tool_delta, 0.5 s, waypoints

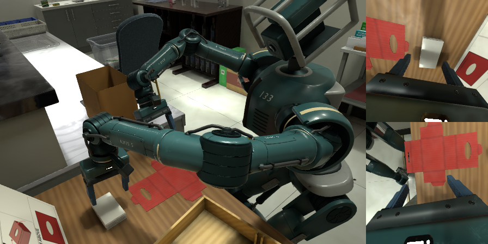R -99 514 711, 31 89 -33, -71 -2 -71, 98. L -227 523 483, -10 99 -1, -80 -9 -59, 80. Base. Camera 600, -3 54 84, 100 6 0

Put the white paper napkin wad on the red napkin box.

R480510521496507513500 L489500509508505496500 B500500500
